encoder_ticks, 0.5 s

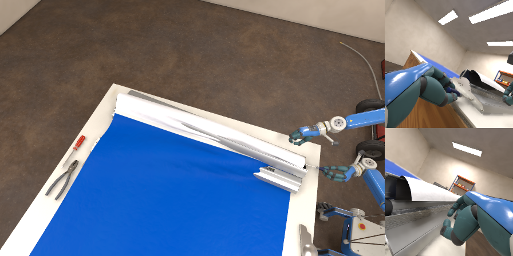R joints 69 30 -77 46 -22 4 120, 826 -48 67, 39 44 -81, 80 28 54, 2, tips 18 34 106, 18 60 108, 7 43 74. L joints 47 -2 -74 56 139 109 -4, 628 -5 21, 98 9 -18, 3 -95 -31, 8, tips 16 -36 124, 24 -60 125, 7 -57 125. Torso joints 662. Base. Camera 1073 708 1161, 19 -49 -85, -91 -41 4
2832,2394,1172,2575,1802,2097,3412,2,18,34,106,18,60,108,7,43,74,2581,2029,1206,2690,3629,3285,2004,8,16,-36,124,24,-60,125,7,-57,125,662,0,0,2048

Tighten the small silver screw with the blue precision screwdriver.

2830,2390,1176,2569,1801,2100,3409,2,18,34,106,18,60,108,7,43,74,2582,2108,1000,2632,3365,3218,1540,0,17,-41,123,23,-55,124,7,-56,125,663,0,0,2048
